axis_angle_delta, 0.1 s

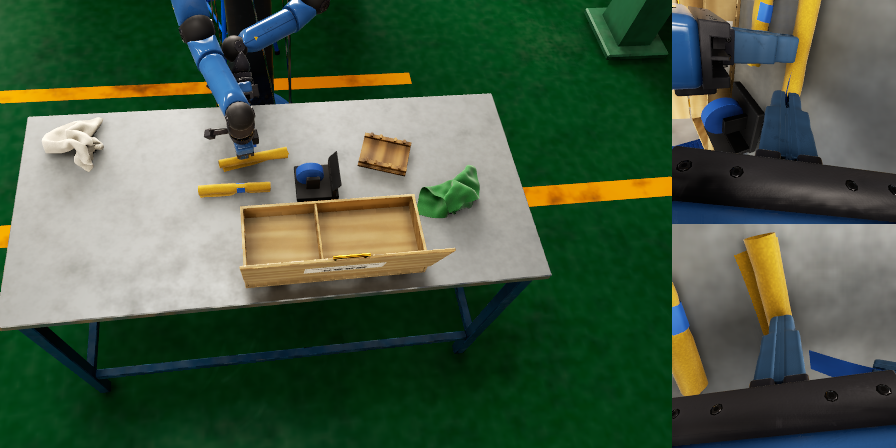R 520 -81 895, -15 -1 -99, -98 -11 15, 0. L 449 -53 940, 79 7 -61, -60 -5 -80, 1. Base. Camera 1534 -88 2312, -46 15 -88, 18 98 8

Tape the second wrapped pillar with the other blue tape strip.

right position: 0.6 0.0 -0.3; rotation: 0.39 0.92 0.06 0.1
left position: 0.0 0.0 0.0; rotation: -0.81 0.14 0.58 0.1; gripper: 0.0
base: 0.0 0.0 0.0
